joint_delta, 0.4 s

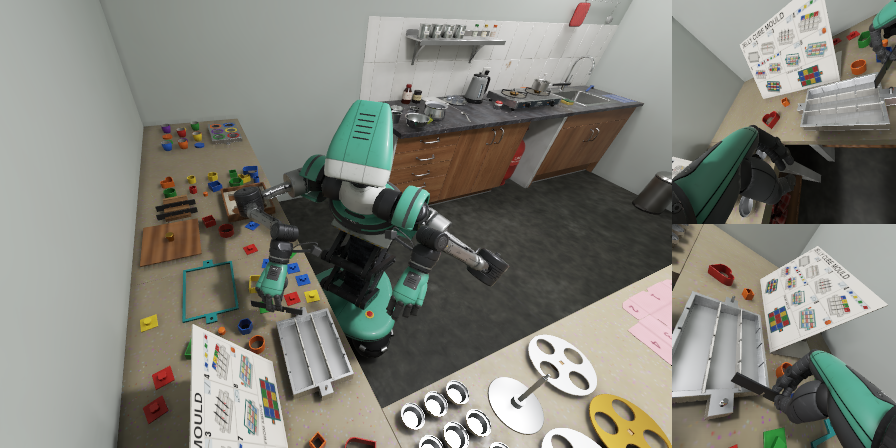R joints 104 28 -71 97 56 -80 49, 626 -3 84, 6 1 -100, 95 30 6, 0, tips 14 40 124, 24 51 126, 6 54 125, -10 43 56, -22 41 51. L joints 74 75 -21 123 77 -96 37, 501 311 161, -1 0 -100, -100 1 1, 11, tips 15 -34 124, 24 -60 126, 6 -60 126, -10 -40 66, -21 -39 60. Torso joints 100. Base. Camera 1026 372 854, -69 -35 -64, -51 86 7

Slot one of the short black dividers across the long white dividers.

R510341501290563604295501t503517493i498492496m500493496r499500501l501500501 L497502500500500503500500t500500500i500499500m500500500l500500500 T501 B500500500
